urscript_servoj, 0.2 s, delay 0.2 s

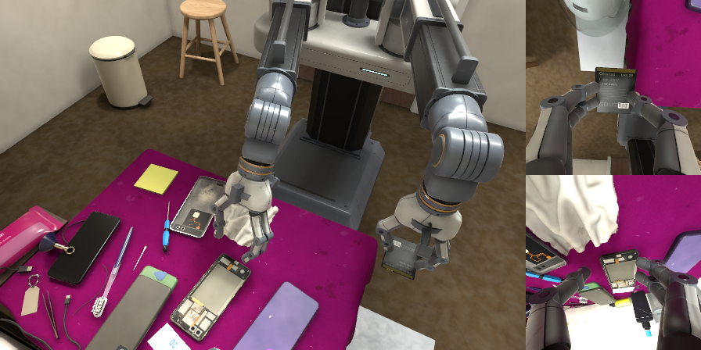R joints -18 90 247 -11 -64 -56, 802 24 51, 47 -3 -88, 22 97 8, 63, tips 0 -41 145, 12 39 146, -12 39 146. L joints 13 95 240 -1 -94 77, 694 318 80, 0 2 -100, 0 -100 -2, 38, tips 0 28 146, 12 -27 147, -12 -27 147. Torso joints 482. Camera 1089 215 629, -60 -28 -75, -44 90 2
servoj([-0.3061, 1.5645, 0.247, -0.1925, -1.1102, -0.9803]) # right
rq_move(127) # right
set_thumb([0.000, -0.041, 0.145]) # right
set_index([0.012, 0.039, 0.146]) # right
set_middle([-0.012, 0.039, 0.146]) # right
servoj([0.2182, 1.6524, 0.240, -0.0186, -1.6445, 1.3480]) # left
rq_move(178) # left
set_thumb([0.000, 0.028, 0.146]) # left
set_index([0.012, -0.027, 0.147]) # left
set_middle([-0.012, -0.027, 0.147]) # left
set_torso([0.482])

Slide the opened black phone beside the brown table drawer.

servoj([-0.3177, 1.5534, 0.269, -0.2438, -1.0568, -0.9127]) # right
rq_move(208) # left
set_thumb([0.000, 0.005, 0.137]) # left
set_index([0.012, -0.009, 0.141]) # left
set_middle([-0.012, -0.008, 0.141]) # left
